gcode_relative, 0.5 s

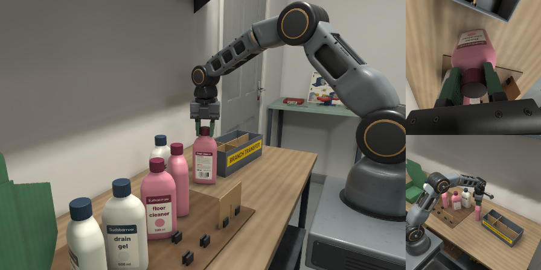R 574 -124 187, 1 0 -100, -93 -36 -1, 34. Base. Camera 132 711 456, 46 -84 -28, -88 -48 0

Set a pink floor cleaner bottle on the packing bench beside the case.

G91 G1 X-0.5 Y-0.1 Z-4.6 A-0.1 B-0.1 C0.4 S51.8
